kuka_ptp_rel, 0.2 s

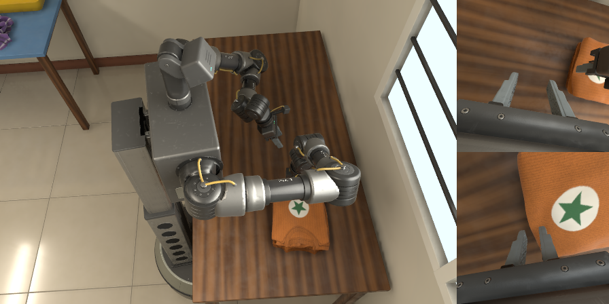R joints 85 6 -119 103 -62 -11 18, 420 -70 95, -1 0 -100, -23 -97 0, 22. L joints 53 25 -105 138 68 -109 -149, 393 98 187, 42 -16 -89, -22 -97 7, 50. Torso joints 835. Base. Camera 95 -693 1427, 6 53 -85, 98 -18 -4

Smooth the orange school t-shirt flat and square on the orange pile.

R: PTP_REL {A1 -1.19, A2 -0.35, A3 -0.73, A4 -0.81, A5 0.83, A6 -1.61, A7 -1.72}
L: PTP_REL {A1 0.02, A2 -0.03, A3 -0.02, A4 0.00, A5 -0.05, A6 -0.02, A7 0.07}
